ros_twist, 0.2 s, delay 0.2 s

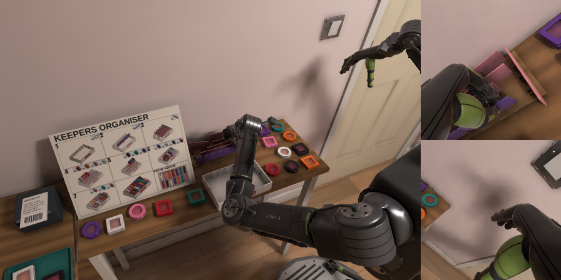R 450 -333 1077, 0 0 -100, 100 0 0, 96, tips 15 -12 123, 21 106 124, 4 106 125, -13 107 122, -28 104 102. L 598 94 828, 1 1 -100, -98 19 0, 0, tips 15 -41 124, 24 -53 125, 6 -53 125, -10 -41 58, -21 -40 53. Base. Camera -24 613 1621, 61 -39 -69, -54 -84 -1

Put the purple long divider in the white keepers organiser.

right_twist: {linear: {x: 0.000, y: 0.000, z: 0.000}, angular: {x: 0.00, y: 0.00, z: 0.00}}
right_gripper: {position: 0.096}
right_thumb: {thumb_x: 0.000, thumb_y: 0.000, thumb_z: 0.000}
right_index: {index_x: 0.000, index_y: 0.000, index_z: 0.000}
right_middle: {middle_x: 0.000, middle_y: 0.000, middle_z: 0.000}
right_ring: {ring_x: 0.000, ring_y: 0.000, ring_z: 0.000}
right_little: {little_x: 0.000, little_y: 0.000, little_z: 0.000}
left_twist: {linear: {x: -0.036, y: 0.008, z: 0.129}, angular: {x: 0.00, y: 0.00, z: 0.00}}
left_gripper: {position: 0.000}
left_thumb: {thumb_x: -0.003, thumb_y: -0.002, thumb_z: -0.005}
left_index: {index_x: 0.000, index_y: 0.000, index_z: 0.000}
left_middle: {middle_x: 0.001, middle_y: 0.006, middle_z: -0.003}
left_ring: {ring_x: -0.002, ring_y: -0.002, ring_z: -0.005}
left_little: {little_x: -0.002, little_y: -0.006, little_z: -0.006}
cmd_vel: {linear: {x: 0.000, y: 0.000}, angular: {z: 0.00}}
